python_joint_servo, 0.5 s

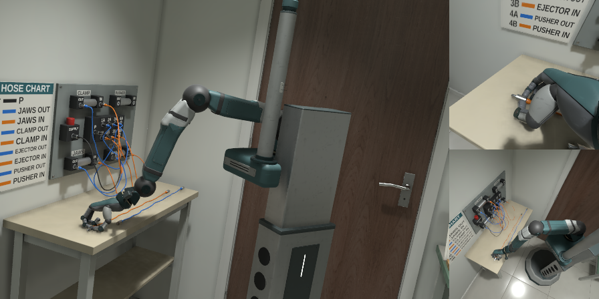R joints -70 74 89 -33 42, 248 618 -3, -27 45 -85, 79 61 7, 2, tips 19 33 105, 19 56 108, 7 43 73. Torso joints 746. Base. Camera -1160 1144 602, 79 -58 -18, -56 -81 15
arm.servo_j([-1.223, 1.290, 1.556, -0.579, 0.741])
arm.gripper.move(0.002)
arm.move_thumb(0.019, 0.033, 0.105)
arm.move_index(0.019, 0.056, 0.108)
arm.move_middle(0.007, 0.043, 0.073)
torso.move(0.746)
base.move(0.000, 0.000, 0.000)

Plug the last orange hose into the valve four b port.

arm.servo_j([-1.222, 1.295, 1.553, -0.580, 0.740])
arm.gripper.move(0.000)
arm.move_thumb(0.020, 0.047, 0.099)
arm.move_index(0.022, 0.043, 0.100)
arm.move_middle(0.007, 0.043, 0.065)
